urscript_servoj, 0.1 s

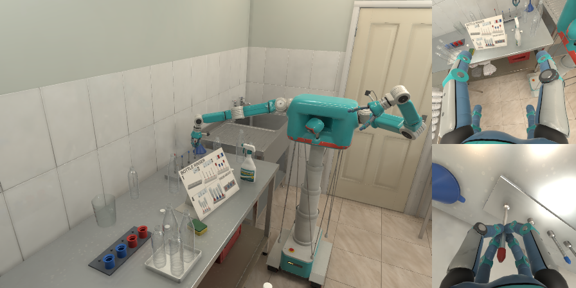R joints 27 71 -6 18 62 -74 -44, 281 -847 140, 2 -15 -99, 98 -20 5, 1, tips 0 -8 121, 8 0 120, 0 6 120, -6 0 121. L joints 74 62 -21 88 -60 96 -92, 456 227 577, 7 -74 -67, -86 -39 34, 126, tips 0 73 123, 73 0 123, 0 -73 123, -73 0 123. Torso joints 607. Base. Camera 2079 264 1041, -82 -42 -39, -46 89 1
servoj([0.4800, 1.2372, -0.1120, 0.3186, 1.0785, -1.2958, -0.7669]) # right
rq_move(253) # right
set_thumb([0.000, -0.008, 0.121]) # right
set_index([0.008, 0.000, 0.120]) # right
set_middle([0.000, 0.006, 0.120]) # right
set_ring([-0.006, 0.000, 0.121]) # right
servoj([1.2833, 1.0858, -0.3655, 1.5272, -1.0410, 1.6702, -1.6117]) # left
rq_move(0) # left
set_thumb([0.000, 0.073, 0.123]) # left
set_index([0.073, 0.000, 0.123]) # left
set_middle([0.000, -0.073, 0.123]) # left
set_ring([-0.073, 0.000, 0.123]) # left
set_torso([0.607])
set_base([0.000, 0.000, 0.0000])

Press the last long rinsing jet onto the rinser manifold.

servoj([0.5684, 1.2142, -0.1386, 0.1875, 1.0513, -1.2547, -0.8336]) # right
rq_move(255) # right
set_thumb([0.001, 0.019, 0.096]) # right
set_index([-0.027, -0.001, 0.083]) # right
set_middle([0.002, -0.028, 0.084]) # right
set_ring([0.025, -0.001, 0.091]) # right
servoj([1.2864, 1.0830, -0.3680, 1.5260, -1.0430, 1.6698, -1.6102]) # left
set_base([0.000, 0.000, -0.0001])
